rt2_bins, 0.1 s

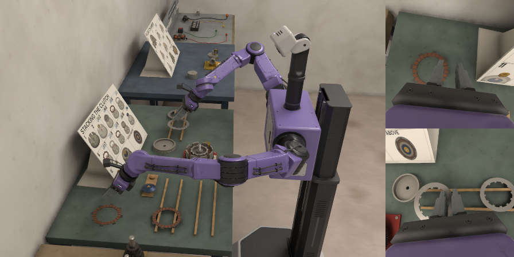R 547 -246 76, 61 9 -78, 15 -99 0, 15. L 737 329 59, 62 -5 -79, -8 -100 0, 30. Base. Camera 332 1481 1065, 7 -85 -52, -100 -8 1

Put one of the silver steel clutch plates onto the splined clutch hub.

0 119 144 132 128 127 125 255 128 128 128 128 128 128 173 128 128 128
